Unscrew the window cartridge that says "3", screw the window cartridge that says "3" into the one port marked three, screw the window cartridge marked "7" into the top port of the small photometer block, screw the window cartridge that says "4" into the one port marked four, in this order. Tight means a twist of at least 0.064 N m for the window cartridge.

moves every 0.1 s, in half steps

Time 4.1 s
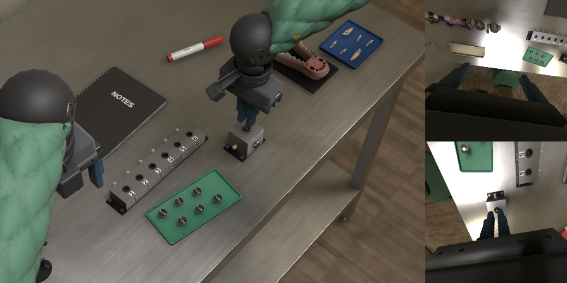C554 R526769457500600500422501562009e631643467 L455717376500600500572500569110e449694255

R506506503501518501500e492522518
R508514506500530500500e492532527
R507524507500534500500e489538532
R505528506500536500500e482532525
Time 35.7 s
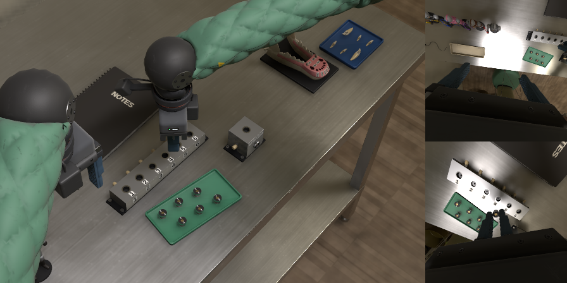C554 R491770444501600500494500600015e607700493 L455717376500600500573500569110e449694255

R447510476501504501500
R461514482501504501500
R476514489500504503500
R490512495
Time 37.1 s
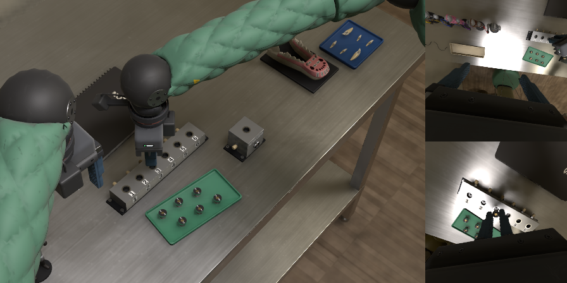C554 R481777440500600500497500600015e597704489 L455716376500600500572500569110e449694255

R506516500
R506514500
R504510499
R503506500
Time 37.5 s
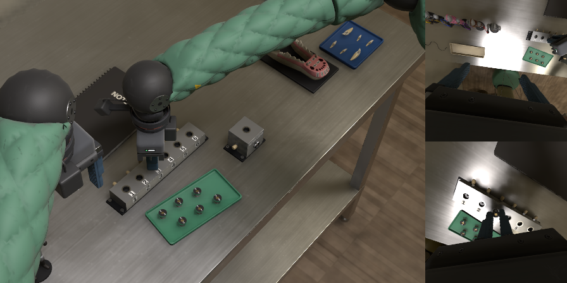C554 R482780440500600500497500600015e597706489 L455717376500600500572500569110e449694255

R503504500
hold
hold
R503500500499546499500e490494493
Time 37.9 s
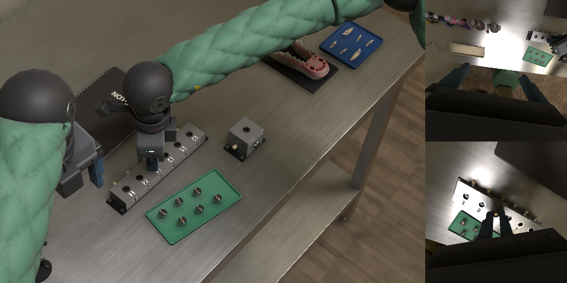C554 R482780440500600500502500600015e597706489 L455716376500600500572500569110e449694255

R503498500500592500500
R503498500500606500500
R503498500500608500500e488482487
R503498500500610500500
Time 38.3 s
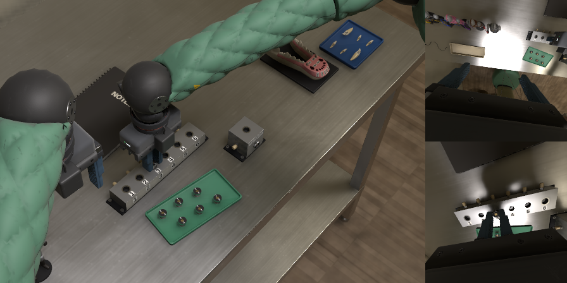C554 R481780440500600500574500567015e597701487 L455717376500600500572500569110e449694255

R503498500501606499500
R503498500501610499500e485478484
R503498500500610500500
R503498500500610500500e486476483
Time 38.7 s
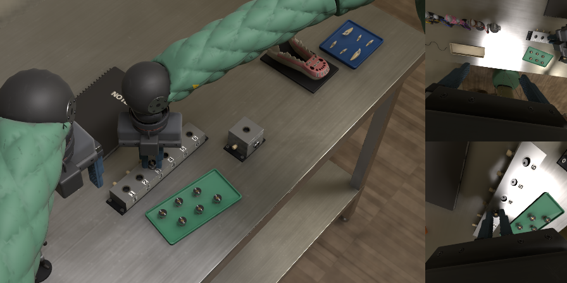C554 R481780440500600500600500500015e596694485 L455716376500600500573500569110e449694255

R503498500500606500500
R503498500501608499500
R503498500501608499500e482470475
R503498500500610500500
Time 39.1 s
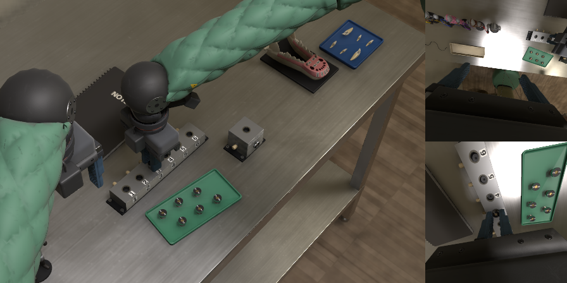C554 R481781440500600500560500420015e595686481 L455716376500600500572500569110e449694255

R503498500500606500500
R504498502501608499500e481474474
R504498502501610499500
R504498502500610500500e480466467
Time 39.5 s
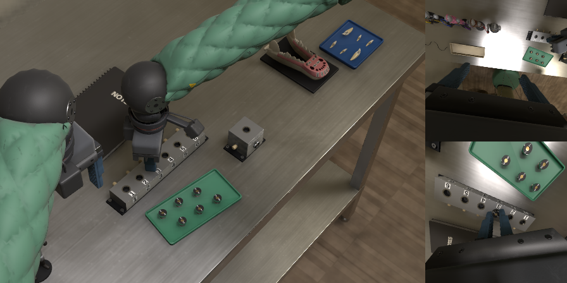C554 R481781440500600499482499402015e594678476 L455716376500600500572500569110e449694255

R504498502500608500500
R504498502501608499500
R504498502501606499500
R503498500501606499500e473466454
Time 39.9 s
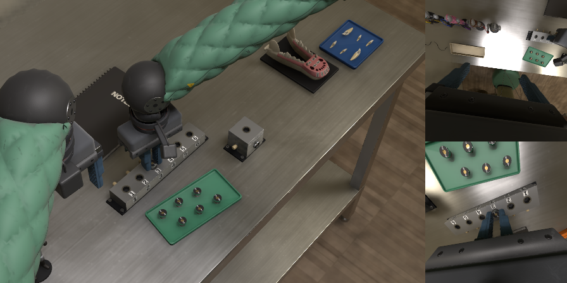C554 R481781440500600499415499447015e592669469 L455716376500600500572500569110e449694255

R504498502501610499500
R504498499501610499500
R506498500500610500500
R504498499500608500500e467466438
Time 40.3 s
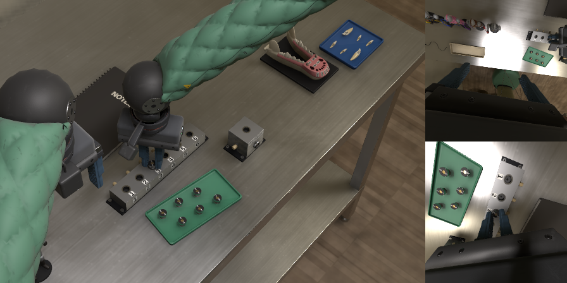C554 R481781440499600499404500527015e589658457 L455717376500600500572500569110e449694255

R504498499501600499510
R503496500501562499507
R503496500500522500500
hold
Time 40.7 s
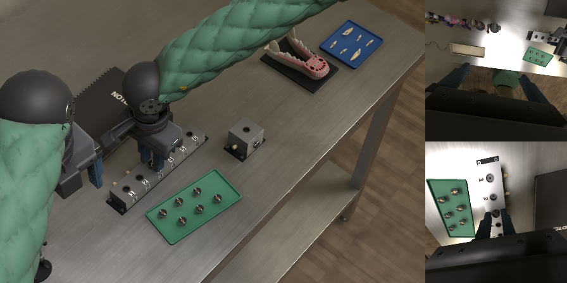C554 R481781440500600500421500562022e586652448 L455717376500600500572500569110e449694255

R504498502500492500500e490524515
R503498497500452500500e506568577
R502498496500412500500e521616628
R501498504500396500500e516612608
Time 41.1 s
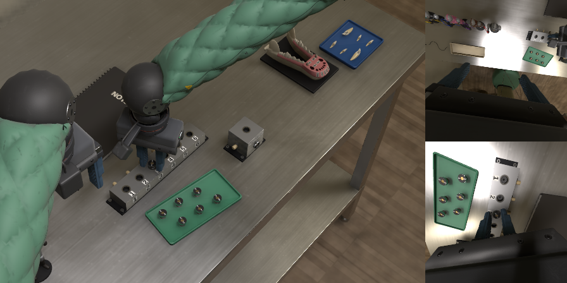C554 R481781439500600500405500530022e590664463 L455716376500600500572500569110e449694255

R503498503500394500500
R503496497501392501500
R503496497501392501500 L503496494
R503498500500392500500
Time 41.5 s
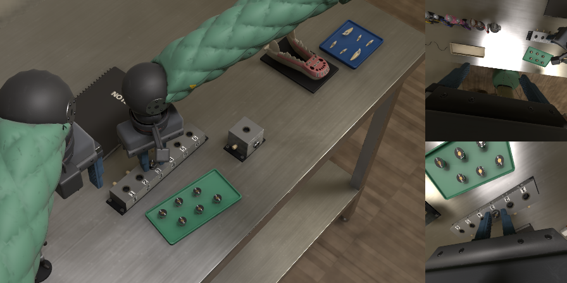C554 R481781440500600501419500442022e594676475 L455716376500600500572500569110e449694255

R503498500500392500500e495556527
R503498500499392501500
R503498500500392500500e495548521
R503498500500392500500
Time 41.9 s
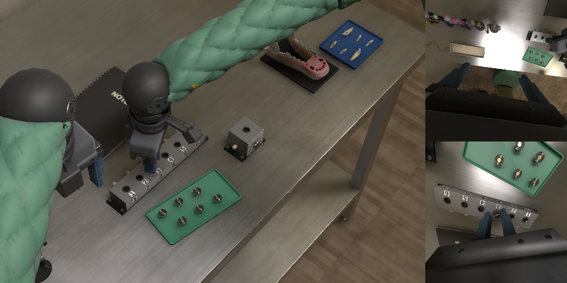C554 R481781440500600500487500401022e595685480 L455716377500600500573500569110e449694255

R501496499500392500500
R503498500500390500500e492548515
R503498500500390500500
R503498500500392500500e491542511
